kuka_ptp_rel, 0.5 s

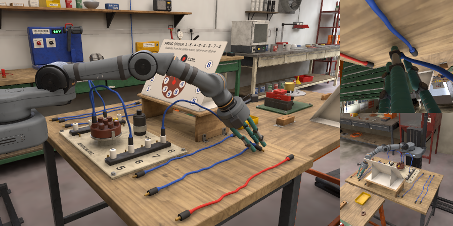R joints 8 29 74 41 10 33 107, 794 -402 34, 57 -25 -78, -13 92 -38, 33. Torso joints 733. Base. Camera -46 -970 446, 58 76 -29, 79 -61 -1

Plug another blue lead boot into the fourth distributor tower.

PTP_REL {A1 0.65, A2 -0.87, A3 0.69, A4 -0.89, A5 -0.41, A6 0.18, A7 0.48}
GRIP(0.0)
